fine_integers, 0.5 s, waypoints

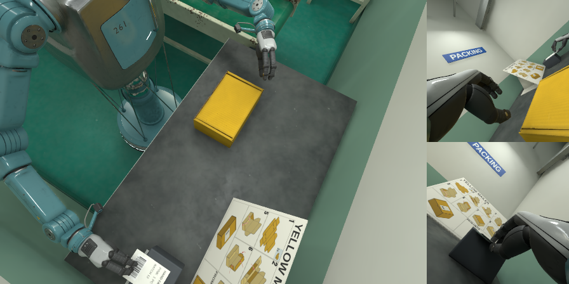R 522 -575 880, 82 0 -57, 57 0 82, 1, tips 15 38 123, 21 54 126, 4 55 124. L 565 126 960, 43 -56 -71, -43 56 -71, 40, tips 15 -19 125, 21 -74 125, 4 -74 126. Base. Camera 634 -367 1581, -14 30 -94, 86 51 4
52195,-57526,88002,16417,16365,8648,118,1529,3840,12332,2084,5397,12560,419,5520,12425,56543,12576,95994,-8637,25521,-10619,3972,1496,-1933,12456,2121,-7395,12524,399,-7414,12562,0,0,0

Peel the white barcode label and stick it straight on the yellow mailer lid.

52496,-57529,89032,16444,16396,8610,27,1628,4540,12132,2084,4497,12260,419,5320,12325,56537,12477,95999,-8639,25524,-10615,3933,1513,-1965,12473,2118,-7362,12532,397,-7375,12518,-2,2,0
